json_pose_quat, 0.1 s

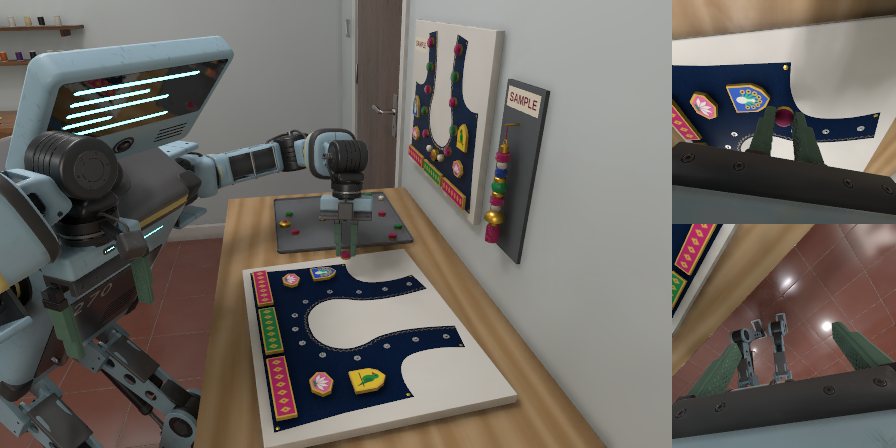R 357 -213 219, 0 0 -100, 0 -100 0, 110. L 492 298 81, 5 -22 -97, 96 28 -1, 21. Base. Camera 811 -576 590, -33 84 -43, 93 36 -1
{"right": {"position": [0.357, -0.213, 0.219], "rotation": [0.000, 1.000, 0.000, 0.000], "gripper": 0.110}, "left": {"position": [0.492, 0.298, 0.081], "rotation": [0.087, 0.596, 0.795, -0.071], "gripper": 0.021}, "base": [0.000, 0.000, 0.000]}

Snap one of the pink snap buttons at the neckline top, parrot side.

{"right": {"position": [0.358, -0.213, 0.219]}, "left": {"position": [0.540, 0.270, 0.080], "rotation": [0.097, 0.539, 0.834, -0.061], "gripper": 0.000}}
